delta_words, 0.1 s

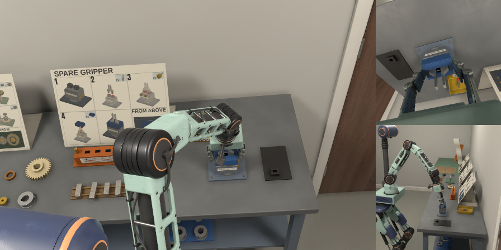R 18 1045 765, 0 96 29, -100 0 -1, 75. Camera 2002, -8 75 65, 99 10 0

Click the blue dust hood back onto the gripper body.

R down 5 tipaway 0 close 15
